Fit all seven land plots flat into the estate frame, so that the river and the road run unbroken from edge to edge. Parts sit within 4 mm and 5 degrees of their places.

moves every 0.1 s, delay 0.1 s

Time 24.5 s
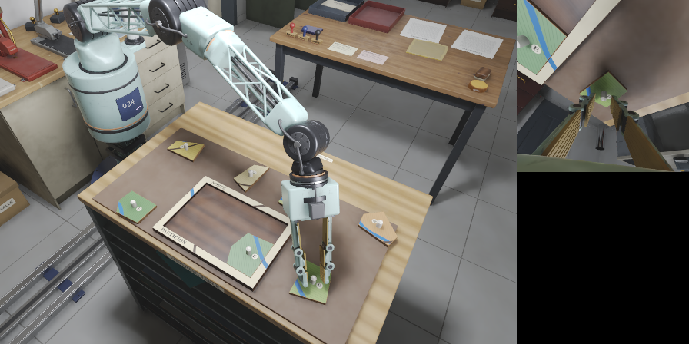C546 R538706361509585448598500518040e451598485

hold
hold
hold
hold
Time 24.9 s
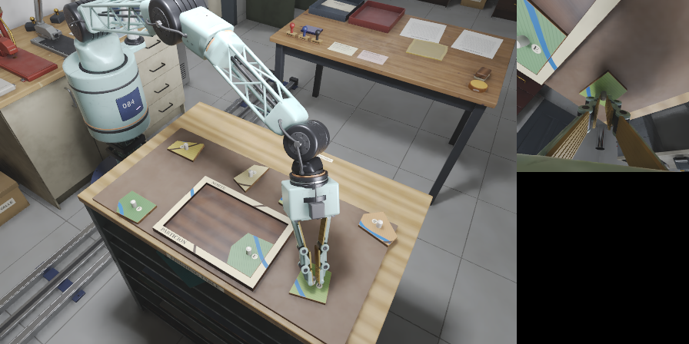C546 R538706361509585448598500518014e451598485

hold
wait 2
R499484501
R496468504
R486463514
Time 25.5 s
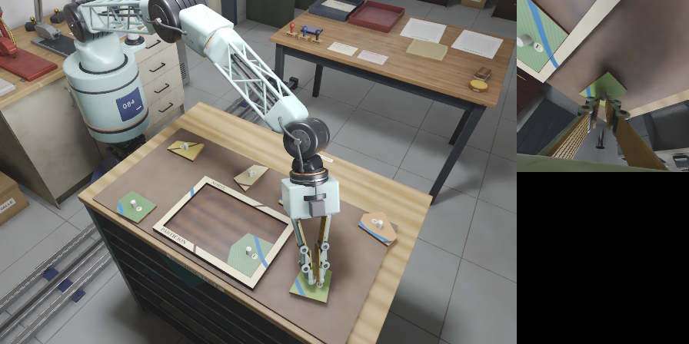C546 R537702361509584447598500518014e450596486

R476474522
R468485529501501500500
R463492534
R460499536503502502500
